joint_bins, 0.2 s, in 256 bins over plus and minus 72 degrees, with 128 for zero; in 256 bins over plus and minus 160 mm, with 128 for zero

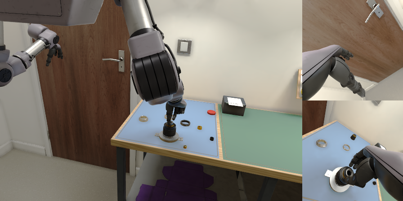R joints -47 27 117 1 -32 33, 237 -371 95, 2 5 -100, 99 -12 2, 30, tips 14 19 124, 22 64 125, 5 65 124, -12 42 58, -27 38 53. L joints -13 8 128 -11 -68 2, 419 353 252, 17 30 -94, -98 -2 -18, 96, tips 15 12 123, 26 -105 124, 5 -106 125, -16 -106 122, -40 -102 103. Torso joints 699. Base. Camera -592 -474 544, 89 21 -40, 25 -97 5

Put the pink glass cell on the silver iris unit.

130 135 126 130 127 134 136 129 124 128 128 135 128 128 134 129 128 128 132 128 127 131 128 128 128 128 128 128 255 128 128 128 128 128 128 128 128 128 128 128 128 128 128 128 128 128 128 128
